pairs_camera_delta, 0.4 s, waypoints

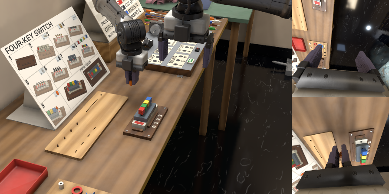R -46 -62 1278, 0 85 53, 94 18 -29, 11. L 93 -96 886, 0 85 53, 94 18 -29, 94. Base. Camera 1528, 0 -85 -53

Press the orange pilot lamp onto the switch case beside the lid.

R: position x=+60 y=+28 z=-21 rotation rx=+0.0 ry=+0.0 rz=-0.1 grip=-10 | L: position x=+0 y=+0 z=+0 | base forward=+0 left=+0 turn_left=+0.0
